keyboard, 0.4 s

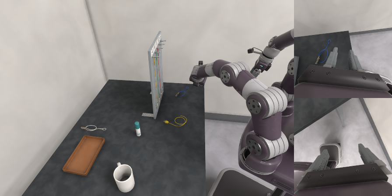R 569 601 927, -28 95 16, 53 1 85, 94. L 282 666 1008, 21 73 65, 87 16 -47, 36. Base. Camera 789, -5 60 80, 100 9 0

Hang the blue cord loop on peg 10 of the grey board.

R> d3 r1 s2 L> d3 r2 s2 B 25 0 0.0
